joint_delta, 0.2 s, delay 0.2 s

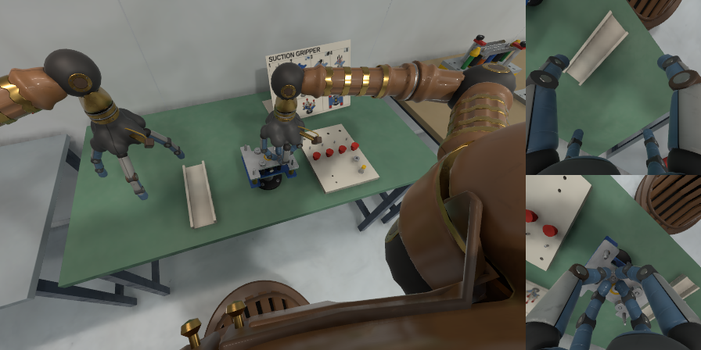R joints 62 85 -96 129 82 -89 -13, 531 -251 171, 1 0 -100, 18 98 0, 18, tips 0 -19 179, 19 0 179, 0 19 179, -19 0 179. L joints 48 89 -87 118 -90 92 -113, 593 168 245, 0 0 -100, -100 6 0, 195, tips 0 110 179, 110 0 179, 0 -110 179, -109 0 179. Torso joints 357. Camera 102 -25 769, 52 -20 -83, -35 -94 0

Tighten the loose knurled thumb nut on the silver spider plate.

R503466512498481468946499t500501500i500501501m499499500r500499500 L500500500499500500500500t500499500i499500500m500501500r500500500
